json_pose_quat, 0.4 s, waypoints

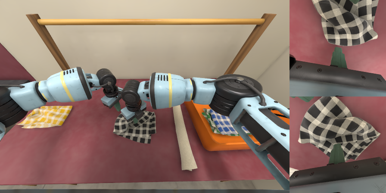R 469 50 861, 1 1 -100, 66 -75 0, 0. L 543 153 867, -1 -7 -100, -85 53 -2, 0. Base. Head 0 45. Camera 195 0 1314, 71 0 -70, 0 -100 0
{"right": {"position": [0.469, 0.050, 0.861], "rotation": [0.004, -0.935, -0.355, -0.005], "gripper": 0.000}, "left": {"position": [0.543, 0.153, 0.867], "rotation": [0.022, 0.483, -0.875, 0.026], "gripper": 0.000}, "base": [0.000, 0.000, 0.000], "head": [0.001, 0.782]}

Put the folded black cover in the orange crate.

{"right": {"position": [0.463, 0.058, 0.819], "rotation": [0.007, -0.935, -0.356, -0.012]}, "left": {"position": [0.542, 0.131, 0.819], "rotation": [0.061, 0.371, -0.926, 0.020]}}
